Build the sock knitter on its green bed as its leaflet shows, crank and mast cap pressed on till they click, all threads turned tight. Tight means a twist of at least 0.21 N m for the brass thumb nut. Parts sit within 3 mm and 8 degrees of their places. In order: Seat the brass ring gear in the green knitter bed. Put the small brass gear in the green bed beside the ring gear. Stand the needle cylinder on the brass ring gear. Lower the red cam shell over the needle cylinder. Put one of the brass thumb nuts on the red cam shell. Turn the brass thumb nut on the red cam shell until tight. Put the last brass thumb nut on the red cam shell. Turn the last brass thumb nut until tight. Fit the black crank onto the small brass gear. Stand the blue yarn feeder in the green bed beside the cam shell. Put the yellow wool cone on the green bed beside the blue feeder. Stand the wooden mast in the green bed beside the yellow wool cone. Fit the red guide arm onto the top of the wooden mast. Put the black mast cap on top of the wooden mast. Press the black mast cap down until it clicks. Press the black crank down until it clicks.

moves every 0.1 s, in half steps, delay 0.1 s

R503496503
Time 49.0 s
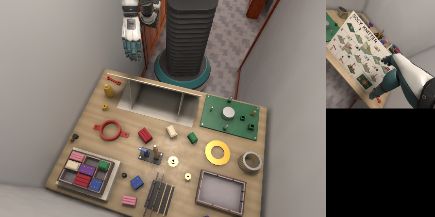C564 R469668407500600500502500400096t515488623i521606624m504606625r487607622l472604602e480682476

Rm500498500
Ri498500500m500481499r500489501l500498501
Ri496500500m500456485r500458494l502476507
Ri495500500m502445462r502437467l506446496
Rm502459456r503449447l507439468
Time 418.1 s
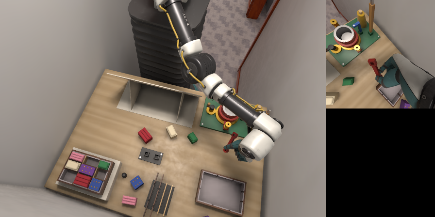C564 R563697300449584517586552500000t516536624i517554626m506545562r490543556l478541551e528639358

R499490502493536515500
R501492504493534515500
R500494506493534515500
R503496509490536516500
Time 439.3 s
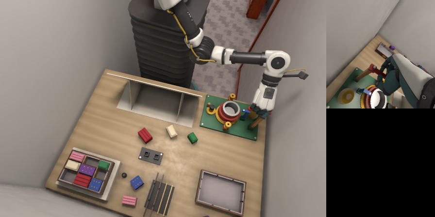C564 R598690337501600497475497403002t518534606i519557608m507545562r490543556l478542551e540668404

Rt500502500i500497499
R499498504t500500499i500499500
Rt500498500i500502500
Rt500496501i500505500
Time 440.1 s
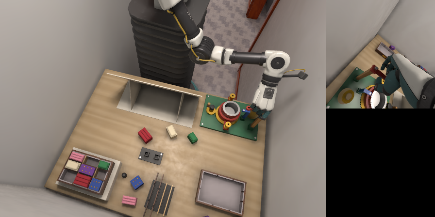C564 R598690338501600497475497403015t518525607i518567607m507544565r490542558l478540552e540668404

Rm500500505r500498504l500500502
Rl500500502
hold
Rr500500502l501500502
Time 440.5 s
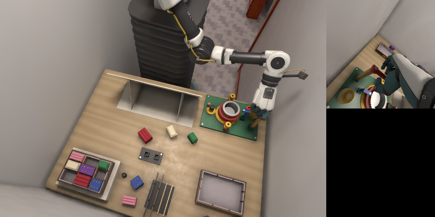C564 R598690338501600497475497403016t518525606i517569608m507543573r490540563l478539557e540668404

Rt499500500
R499486502r500500502l500500502
R499472502r500501501
R497452503
R492434506m500500501
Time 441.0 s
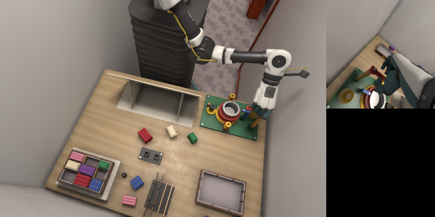C564 R599687338501600497476497403016t517525606i517569608m507543574r490540566l478539559e540667404

R483434507
R473452510
R473476510
hold
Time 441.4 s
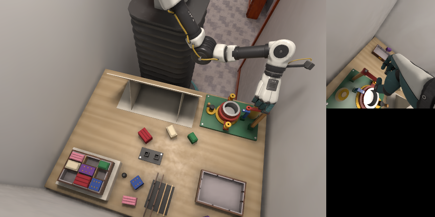C564 R595676339501600497475497403016t517525606i517569608m507543575r490540566l478539559e542666403

hold
hold
hold
R499496504
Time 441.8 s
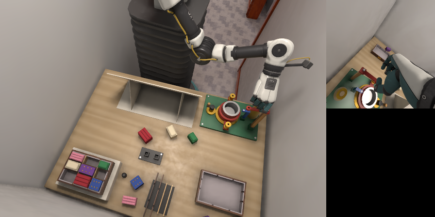C564 R594676339501600497475497403016t517525606i517569608m507543575r490540566l478539559e541667403

hold
Rt501498504i499504506m499500504
Rt501489514i500515515m499504522
R499496502t501475517i501529516m498527542
Rt498469512i506529509m500552544
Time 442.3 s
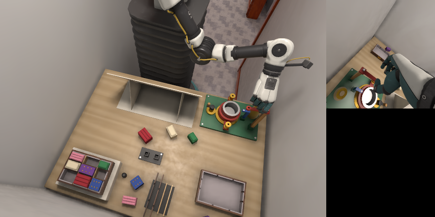C564 R594676339501600497475497403028t518518616i516579620m506544589r490540566l478539559e541667403

Rt499474504i506520502m499556527
Rt498486499i505508499m502535507
Ri503503500m501517500
Ri501501500
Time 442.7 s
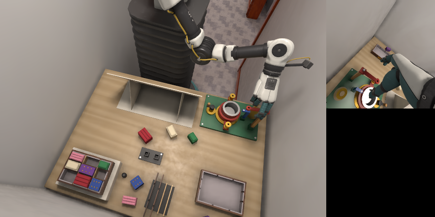C564 R594676339501600497475497403096t516488623i523605624m506603625r490540566l478539559e541667403

Rt499499500m501504500
hold
R498496499t500504501i500496501m500496500
R494492485501498503500t500509503i500498501m500498501
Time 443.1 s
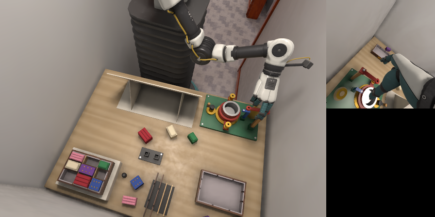C564 R594676339501600497475497403096t515488623i523605625m506606625r490540566l478539559e541667403

R489488465504496506500t500506501i500497501m500496500
R477486437511494510500t500505501i500495501m500496500
R462486418515494511500m500491500
R447490408518494515500t500502500i500496500m500495500
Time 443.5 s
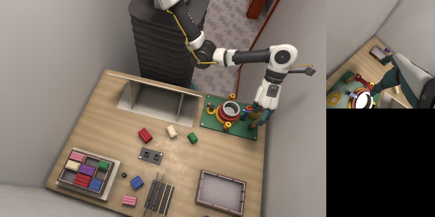C564 R589674327494600504479503402089t515495625i523599626m506599626r490540566l478539559e539663390

R437494411518494515500t500506500i500498500m500496500
R429500417518496515500i500498500m500496500
R422502423517498512500i500497499
R416508430515500511500t500491498m500495499
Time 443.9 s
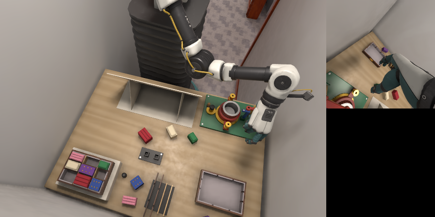C564 R577674311485598516481513403078t515502625i523596626m506594626r490540566l478539559e533657377

R410514434513500511500i500493499m500495499
R408520440513502511500m500495500
R407522445512504508500t500497500i500494501m500495501
R405524451508506507500t500505501i500498501m500499501
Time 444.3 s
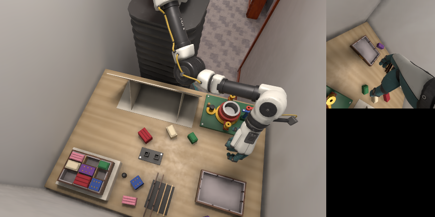C564 R558678298478594526479522405081t515493624i523589625m506588625r490540566l478539559e522652365

R401526454506506506500t500511502i500497501m500498500r500500498l501500498
R400528458504506508500t500511500i500497500m500497500r500500501l501500500
R400528460502508507500t500509499m500495499r500500501
R400530464500508506500t500506499i500498500m500496500
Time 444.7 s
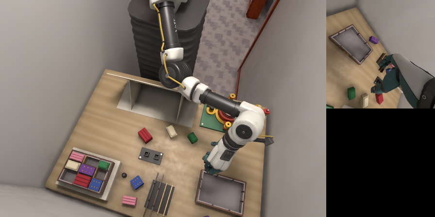C564 R538685288474591532474525407067t515503625i523585626m506585626r490540566l479539559e508648359

R400530466497508508500t500509500i500497500m500495500
R399532468496508507500t500504500i500496500m500497500
R398532470493508508500t500504500m500496500
R398530472491508508500t500503500i501496500
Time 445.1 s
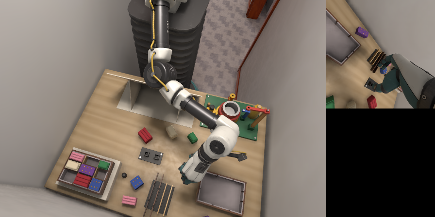C564 R517692280472590532467522408055t515511625i523582626m506580625r490540566l479539559e494645355

R399530474487506506500t500504500i501495500m500497500
R396530476485504508500t500504500
R398530476485502508500t500504500
R396530478483500507500t500504499i499497499m500498499r500500499
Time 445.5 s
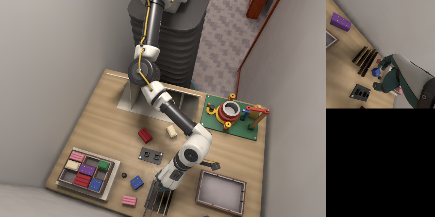C564 R496699274468591526462513408047t515515625i524577626m506576625r490540566l479539559e481641355

R397530480480498504500t500502500i500500499m501500500r500499500
R397534486480494504500r500499500
R399536493480490502500i500501500r500500501
R405542506484486497500
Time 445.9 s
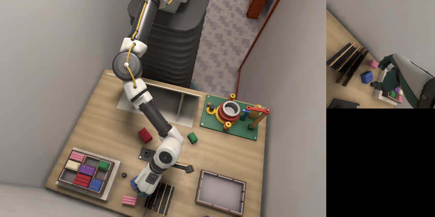C564 R475707269465593513465500406044t515517625i524576625m507576625r490540566l479539559e467634356

R416542516488484492500m499500500r500501500
R424544531495486490500
R429546548500486487500
R445540551504488487500
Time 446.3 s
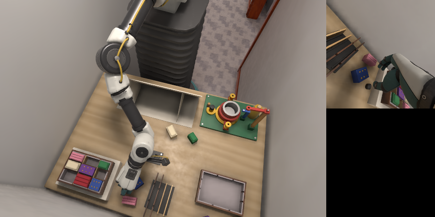C564 R458717272470595504474495404044t515517625i524576625m506576625r490540566l479539559e456624357

R462526544506494489500
R482510528504498493500
R496500513
hold
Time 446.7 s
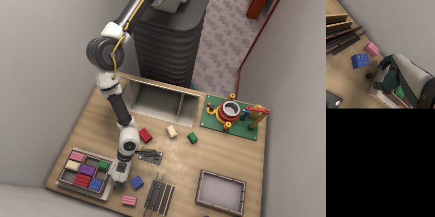C564 R451723279476597505478500402044t515517625i524576625m506576625r490540566l479539559e452620359

hold
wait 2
R503492505
R504490506
hold
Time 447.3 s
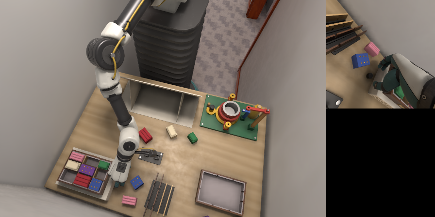C564 R451723279476597506478500402044t515517625i524576625m506576625r490540566l479539559e452620359

R504490506
hold
hold
R499504504
